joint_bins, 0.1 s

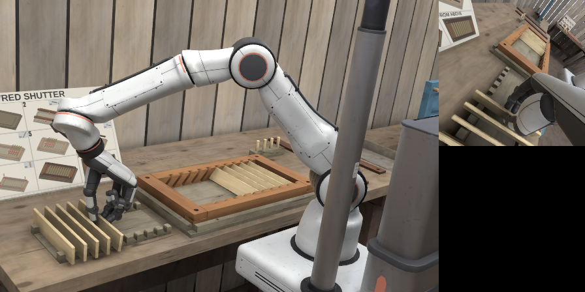R joints -52 36 83 -47 100 116, 464 398 51, 0 17 -99, 0 -99 -17, 13, tips 21 49 177, 33 83 178, 8 84 178, -14 57 94, -31 56 85. Torso joints 465. Base. Camera -679 1062 725, 70 -63 -33, -64 -76 11

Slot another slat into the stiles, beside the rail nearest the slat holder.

128 128 128 128 128 128 0 128 129 128 128 127 128 128 127 128 128 128 128 128 128 128 128 128 128 128
